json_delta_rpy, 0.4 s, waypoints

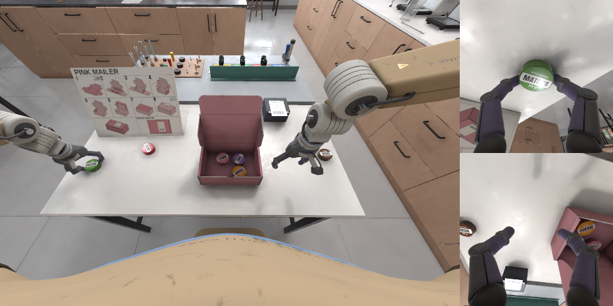R 357 -203 129, 10 1 -99, -16 99 0, 75, tips 0 -46 146, 0 45 147. L 417 596 18, 20 16 -97, -62 78 0, 48, tips 0 33 146, 0 -32 146. Base. Head 0 56. Camera 92 2 593, 56 0 -83, 0 -100 0

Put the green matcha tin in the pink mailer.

{"right": {"position": {"x": 0.1, "y": -0.2, "z": -0.1}, "rotation": {"roll": 0.1, "pitch": 0.0, "yaw": 0.0}, "thumb": {"thumb_x": 0.0, "thumb_y": -0.2, "thumb_z": 0.0}, "index": {"index_x": 0.0, "index_y": 0.2, "index_z": -0.1}}, "left": {"position": {"x": -1.2, "y": -0.4, "z": 14.9}, "rotation": {"roll": -0.2, "pitch": 0.2, "yaw": -0.4}, "grip": 0.26, "thumb": {"thumb_x": 0.0, "thumb_y": -12.6, "thumb_z": -2.9}, "index": {"index_x": 0.0, "index_y": 16.8, "index_z": -3.9}}, "base": {"forward": 0.1, "left": 0.1, "turn_left": 0.0}, "head": {"pan": 0.0, "tilt": -0.1}}
